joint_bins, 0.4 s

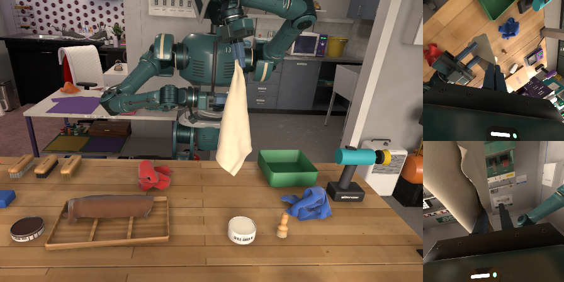R joints 55 32 -55 102 130 -40 -61, 444 57 330, -5 100 0, -100 -5 0, 24. L joints 131 14 -99 83 111 -104 19, 455 64 444, 23 24 -94, 67 66 34, 2. Torso joints 497. Base. Camera 1352 -60 604, -90 5 -43, 3 100 6

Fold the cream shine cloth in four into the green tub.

128 128 128 128 128 128 128 56 128 128 128 128 128 128 128 0 128 128 128 128
